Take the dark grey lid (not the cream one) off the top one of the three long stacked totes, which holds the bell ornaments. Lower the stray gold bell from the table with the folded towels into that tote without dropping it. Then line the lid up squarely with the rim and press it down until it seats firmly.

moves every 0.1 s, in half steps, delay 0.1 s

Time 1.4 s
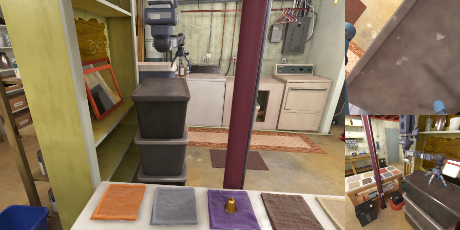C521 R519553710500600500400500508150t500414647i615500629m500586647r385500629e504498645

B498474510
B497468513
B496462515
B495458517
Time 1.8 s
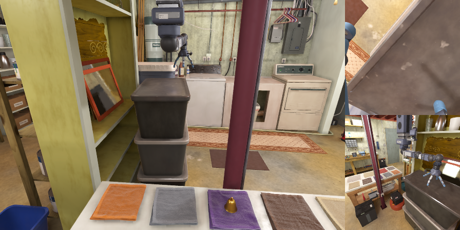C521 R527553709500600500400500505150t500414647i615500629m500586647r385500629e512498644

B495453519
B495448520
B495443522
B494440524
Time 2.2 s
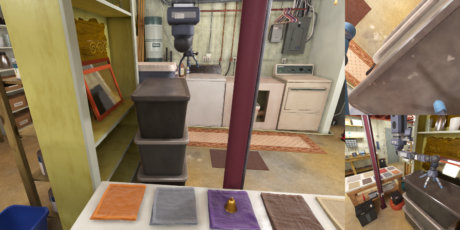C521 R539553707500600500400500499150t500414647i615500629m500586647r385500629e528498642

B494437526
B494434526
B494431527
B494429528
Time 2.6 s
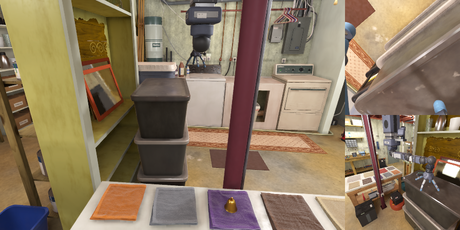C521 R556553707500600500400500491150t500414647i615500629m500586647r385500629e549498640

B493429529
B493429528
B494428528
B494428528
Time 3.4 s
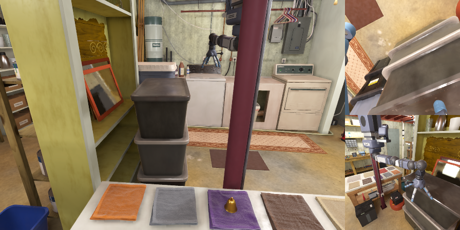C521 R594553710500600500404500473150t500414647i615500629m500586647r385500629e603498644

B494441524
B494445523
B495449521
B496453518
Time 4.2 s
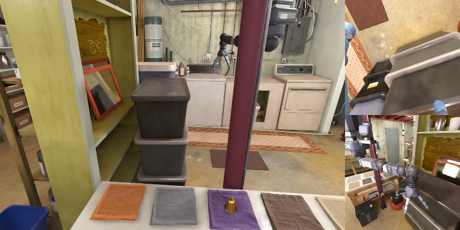C521 R617553715500600500407500463150t500414647i615500629m500586647r385500629e631498650

B498481508
B499488505
B499495502
hold
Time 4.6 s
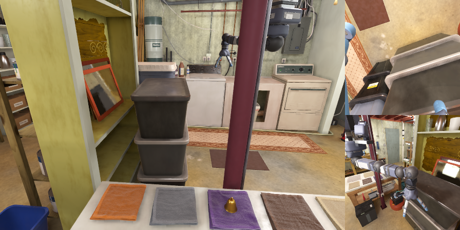C521 R621553716500600500408500461150t500414647i615500629m500586647r385500629e638498652

hold
hold
hold
R484510504504500502500t500503500m500498500
R464522509508500502500t500506500m500494500
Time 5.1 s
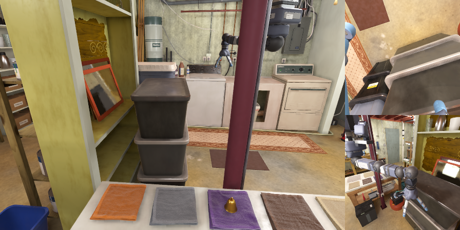C521 R621553716500600500408500461150t500414647i615500629m500586647r385500629e638498652

R444536511512502504500t500509500m500491500
R428544516518504508500t500510500m500490500
R420556516522506509500t500510500m500490500
R418558516524508513500t500508500m500489500
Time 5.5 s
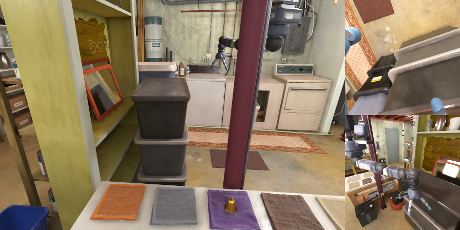C521 R609560719497600509407501462137t500423647i615500629m500577647r385500629e633507650

R418560514524510517500t500506500m500489500
R420562512527514519500t500505500m500489500
R426562508531518523500t500505500m500489500e493608462
R432560504531522529500t500507500m500489500
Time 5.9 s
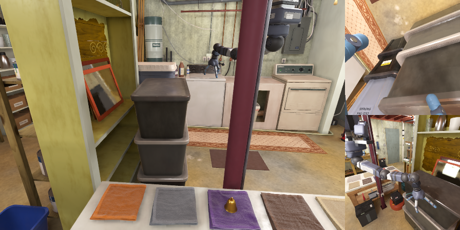C521 R591573723487595528405496470115t500433647i615500629m500564647r385500629e625524644

R444556497531526537500t500508500m500489500
R452546491531526541500t500508500m500489500
R463536477529522545500t500508500m500488500
R461524461529514549500t500507500m500488500
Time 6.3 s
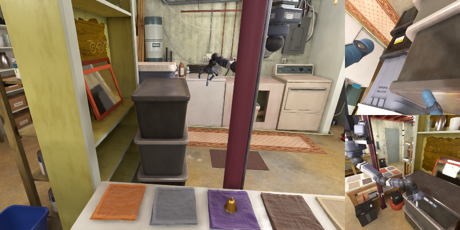C521 R578584723472581552404477485094t500441647i615500629m500551647r385500629e626549633

R458516441525500549500t500507500m500489500
R452506423519488550500t500508500m500495500
R452502413511482544500t500509500m500496500
R454502409505476538500t500511500
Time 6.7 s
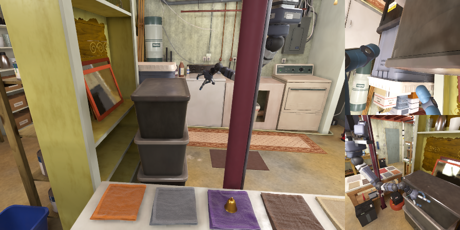C521 R568587712449555566418447481073t500450647i615500629m500539647r385500629e635569616

R456504409499472532500t500503499m500495498
R460508409493472528500t500516495i497500502m500476491r503500502
R460514411487470522500t500503500i499500500m500500499r501500500
R462520411480466519500t500504500m500498500
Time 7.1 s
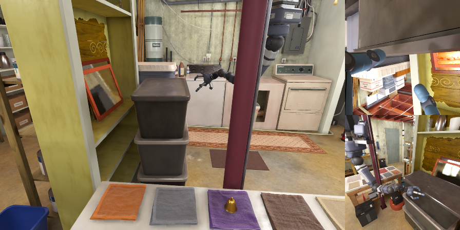C521 R558587691426539554438428468055t500460646i614500630m500532645r386500630e641577606

R464524413474464515500t500497502i502500498m500512504r498500498
R468528413470462511500i501500499r499500499
R472526419466462507500
R478524425462462501500
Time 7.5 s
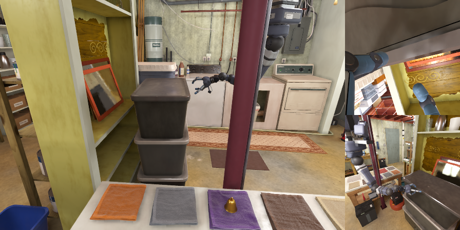C521 R549592671411537527456416469055t500463646i614500629m500534646r386500629e643577607

R486518442468468497500
R495510464478476495500r500500501
R500504482488486496500i500500501
Rr499500500
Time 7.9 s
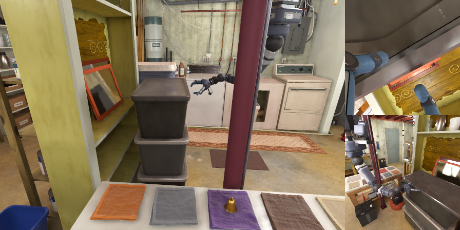C521 R545596657408540498462410479057t500463646i614500629m500536646r386500629e640572615

Ri501500500
hold
R498500500
R488500500
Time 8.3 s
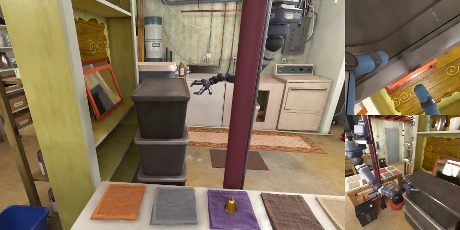C521 R545596656408540495462410480057t500463646i614500629m500536646r386500630e640571616

R474500499
R464498499
R462498499
R462498501
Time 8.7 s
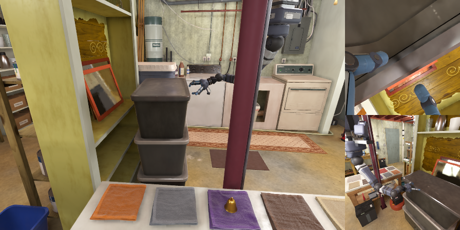C521 R540596656409540495462410480057t500463646i614500630m500536646r386500630e637570617

R466498499
R478498499500500500500
hold
R500500502
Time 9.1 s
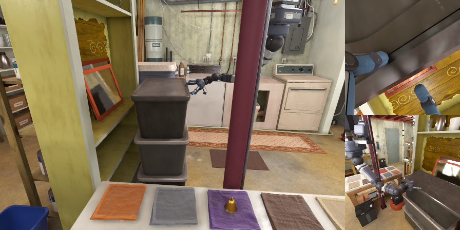C521 R533595655409540495462410480057t500463646i614500630m500536646r386500630e633567618

hold
Rm500499500
Rt500504500m500496500
Rm500495500
Rt500504500
Rt500505500m500495500
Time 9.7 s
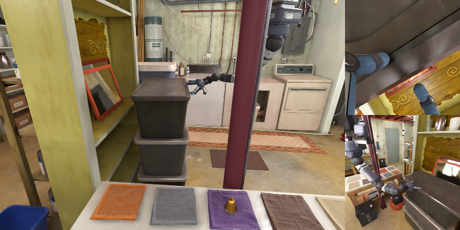C521 R533595656409540495462410480052t500466646i614500630m500534646r386500630e633567618

Rt500499500m500495500
Rt500499500m500495500
Rm500495500
Rm500495500
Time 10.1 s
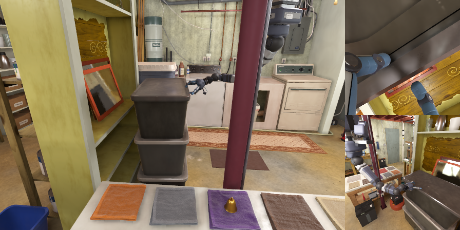C521 R533595656409540495462410480046t500466647i614500630m500528646r386500630e633567618

Rm500495500
Rm500495500
Rm500495500
Rm500495500
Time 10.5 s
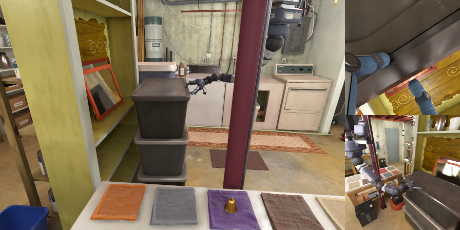C521 R533595656409540495462410480041t500466647i614500630m500523647r386500630e633567618

Rm500495500
Rm500495500
Rm500495500
Rm500495500
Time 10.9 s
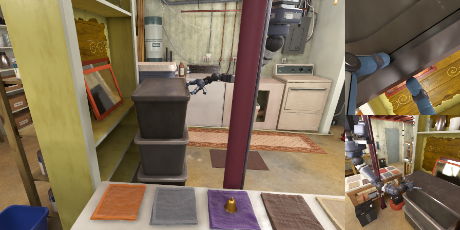C521 R533595656409540495462410480035t500466647i614500630m500517647r386500630e633567618

Rm500495500
Rm500494500
Rm500494500
Rt500505498m500493496
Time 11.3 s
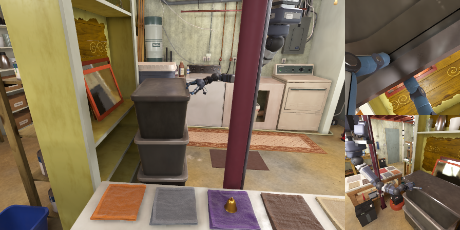C521 R533595656409540495462410480030t500466647i614500630m500512647r386500630e633567618

Rt500525489i498500501m500468475r502500501
Rt500540476i495500504m500453449r505500504
Rt500545467i493500506m500450435r507500506
Rt500545467i494500505m501451437r506500505
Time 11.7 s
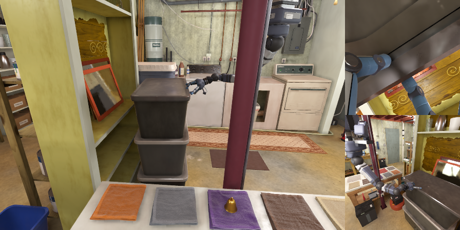C521 R533595655408539494462409481024t500468646i607500636m499509646r393500636e633567618

Rt500545467i495500503r505500503
Ri496500503r504500503
Ri497500502m501450437r503500502
Ri495500503r505500503
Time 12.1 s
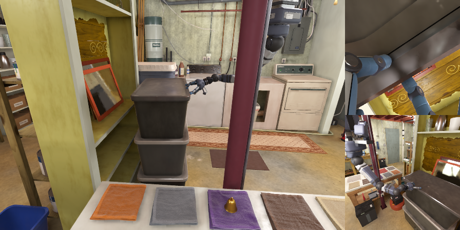C521 R533595655408538494464409481024t500469646i603500639m499509646r397500639e633567618

Ri498500502r502500502
R502498502i497500502r502500501
R502494502i496500502r503500501
R502490502
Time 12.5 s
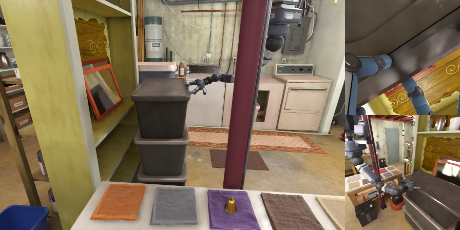C521 R533595655408538494464409481024t500469646i601500640m499509646r401500641e633567618

R502488502i498500501r504500502
R502488504i495501503r505500502
Rt500546467i494501503m502452439r505500503
hold
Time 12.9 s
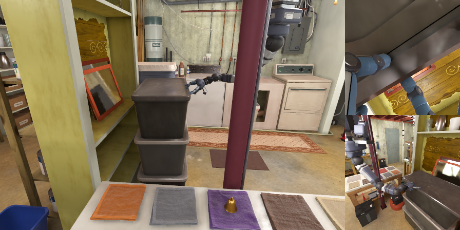C521 R533595655408539494463409481024t500468646i600499640m499507645r406500643e633567618

Ri495501503r503500501
Ri493501504r501500500
R500490502506500494500
R500492502512500492500i494501503m502452440r501500500
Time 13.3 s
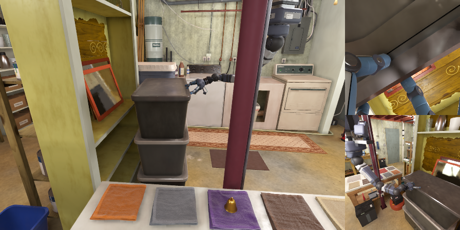C521 R533595655408539494463409481024t500468646i599499640m499507645r410500645e633567619

R500494502520498489500
R500496500524498487500
R500498500524498485500t500548466i494500503m505453441
R500500502524498483500
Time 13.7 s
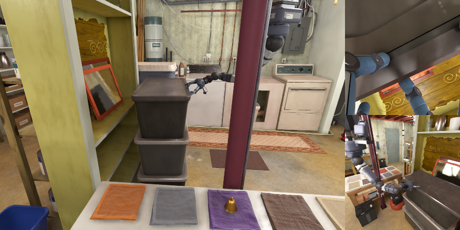C521 R534595654410544496459414470025t500466646i596500642m495507645r411500645e632568617

R498502502526498483500t500548465i495500502
R496506498526498485500t500540471m506453438
R498506500522498485500
R498508502518498488500
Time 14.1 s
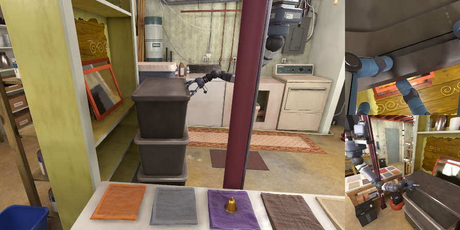C521 R534595654414551502454423456019t500471644i590500645m491506644r411500645e632569615

R498508504514500490500
hold
hold
Rt500543469i496500502m511454441
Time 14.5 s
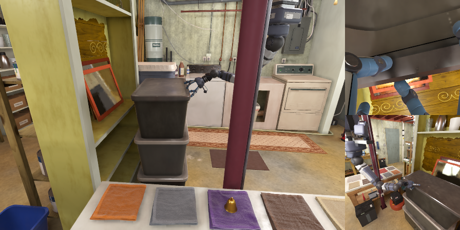C521 R533595654415553504452427451019t500470645i590500645m489505643r411500645e631569614

Ri488500503
Ri488500503
Ri490500502
Ri490500501
Ri490500500
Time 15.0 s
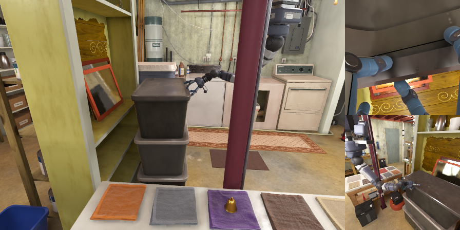C521 R533595654415553504452427450019t500470645i578500648m489505643r411500645e631569614

Ri491500500
Ri491500499
hold
hold
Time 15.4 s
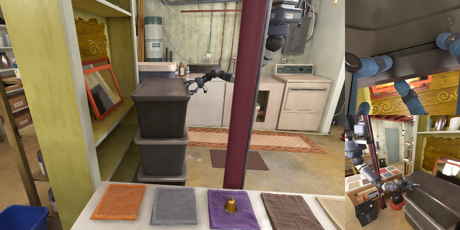C521 R533595654415553504452427450019t500470645i566499648m489505643r411500645e631569614

R500506504506508502500
R500504504508514508500i491502498
R500502500508510506500i489503498
Ri489504498
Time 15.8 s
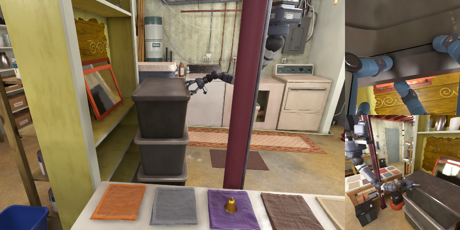C521 R533595654413549509454427451018t500471644i562499646m489505643r411500645e633573610

Ri488505498
Ri490505499
R500500502502504498500i491506501
R498498502510508500500
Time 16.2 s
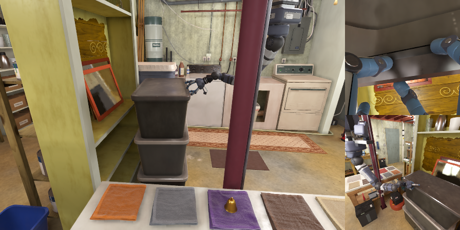C521 R534595654413548511454427449018t500471644i559499645m488505643r411500645e634574609

R498498500516512502500
R498496502514510502500i503501502m513455442
Ri505501503m516459447
R498496506504510502500i504500504m517460449
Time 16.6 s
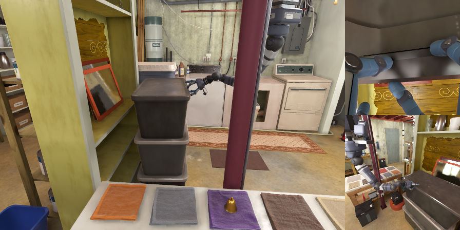C521 R534595653413546515454430445013t500471645i557500645m484500640r411500645e635576605

Ri503500504m518461450
Ri504499503m518461451
Rt500542469i506500502
Rt500537476i503501501m515462455
R498500502t500517492i502501500m508481486
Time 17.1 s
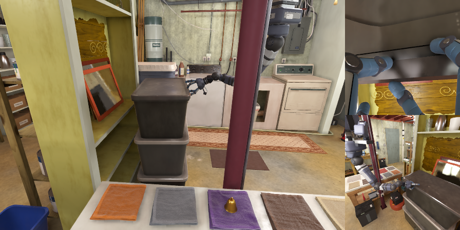C521 R534594654412546516454430446013t500471645i559499648m484500640r411500645e635576605

R498498502t500499500i500501500m501500500
R498496502m500501500
R500496502t500498500m500501500
R504496502i499500500m500502500
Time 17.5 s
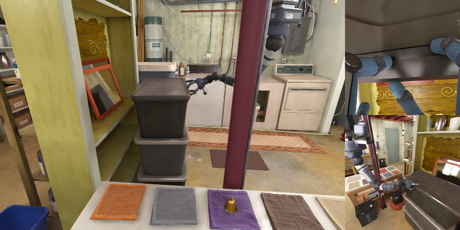C521 R534594654413546518452430446015t500469645i560500647m484500640r411500645e635576604

R510498500t500497500i511500500m503507502r494500497
R514504498498500500500t500492501i525501498m509516505r484500492
R516508496492494502500t500489501i541501490m509524505r483500491
R516508496486492502500t500487501i535500489m509528504r487500492
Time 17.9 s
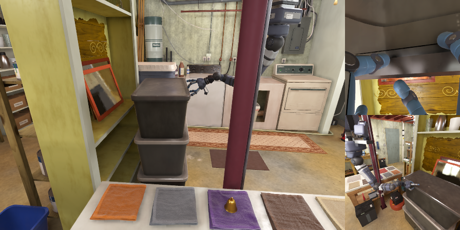C521 R536594654413545518453430447030t500464646i576500647m489510643r401500641e636577603

R518508496484492502500t500490501i525500488m508523503r489500492
R516508496486492502500i513500492r491500493
R514506498484492502500t500499500i510500492m504507501
R508502502484496504500t500501500i508500494m502503500r497500497
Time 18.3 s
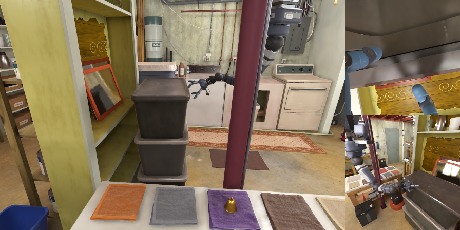C521 R540596653411545506458422454067t500453647i609500634m499535647r387500631e638575608

R504500504484500502500t500502500
R500500502484502502500t500503500r499500499
R498498506486504502500t500503500r496500497
R500500504486504502500t500503500
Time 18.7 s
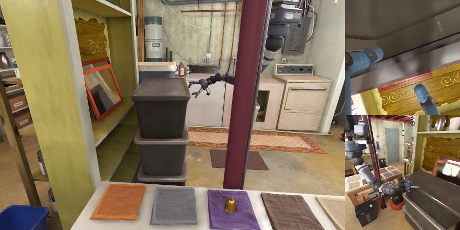C521 R540596653410543503459417462065t500455647i615500629m500537646r388500632e638574610

R500498506484502502500t500503500r498500498
R498498506484502502500t500503500
R498498506486504504500t500503500
R500500504486504504500t500503500
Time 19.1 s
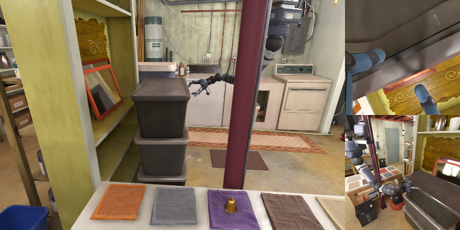C521 R540596654409541500460412473062t500459647i614500629m500537646r385500629e638573613

R500500506484504502500t500503500
R494498506486502502500t500503500
R488498502490502502500
R484498500494502500500
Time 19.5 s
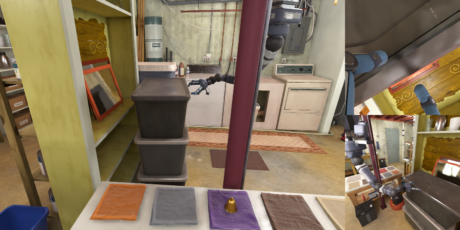C521 R539595656408539498462409484058t500462647i614500629m500537646r385500629e637571615

R482500500
R480500503
R482500500
R488500500
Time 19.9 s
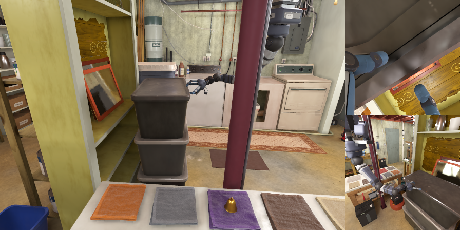C521 R535595656408539498462409486058t500463647i614500629m500537646r385500629e635570616

hold
hold
hold
R496500500t500503500m500498500
R494498500t500505500m500495500
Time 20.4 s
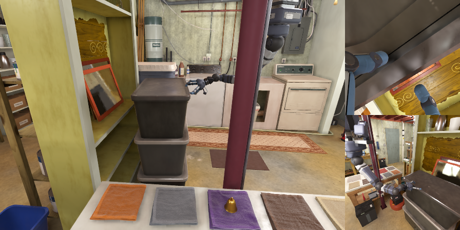C521 R534595656408539498462409485058t500463647i614500629m500537646r385500629e634569616

Rt500505500
R498498500t500505500m500495500
Rt500501500m500495500
Rm500495500
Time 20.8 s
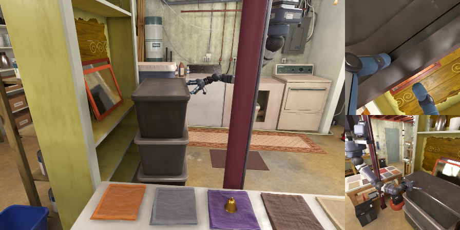C521 R533595656408539498461409486048t500467647i614500629m500531646r385500629e633569616

Rt500500499m500495500
Rm500495500
R500500500m500495500
Rm500495500
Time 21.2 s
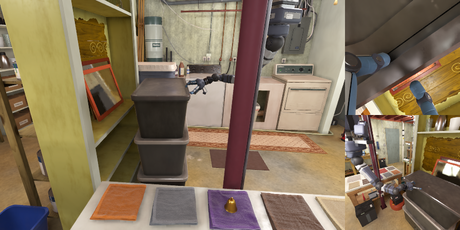C521 R533595656408539498462409485043t500466647i614500629m500526647r385500629e633569616

Rt500501500m500495500
Rt500501500m500495500
Rt500501500m500495500
Rt500501500m500495500
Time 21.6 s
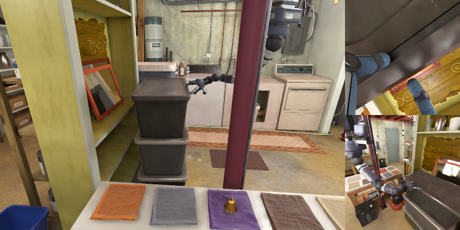C521 R533595656408539498462409485037t500466647i614500629m500520647r385500629e633569616

Rt500500499m500495500
Rt500500499m500495500
Rt500501500m500495500
Rt500499501m500495500
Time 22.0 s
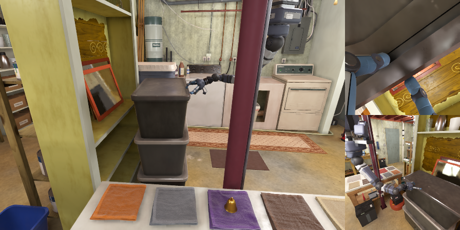C521 R533595656408539498462409485033t500466646i614500629m500515647r385500629e633569616

Rm500494500
Rt500499500m500494500
Rm500496500
Rt500515495i499500501m500481488r502500502
Rt500534483i497500503m500460463r506500505
